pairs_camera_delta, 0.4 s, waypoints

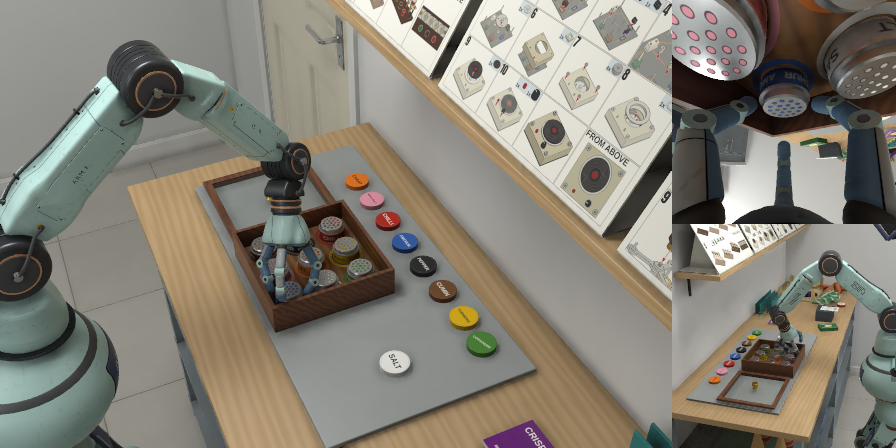R -96 128 1635, 0 99 11, 79 7 -61, 70, tips 0 -43 147, 37 22 147, -37 22 147. Base. Camera 2052, -5 -78 -62

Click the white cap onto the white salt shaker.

position x=-1 y=-9 z=-7 grip=-4 thumb thumb_x=+0 thumb_y=+1 thumb_z=+0 index index_x=-2 index_y=-1 index_z=+0 middle middle_x=+2 middle_y=-1 middle_z=+0 | base forward=+0 left=+0 turn_left=+0.0
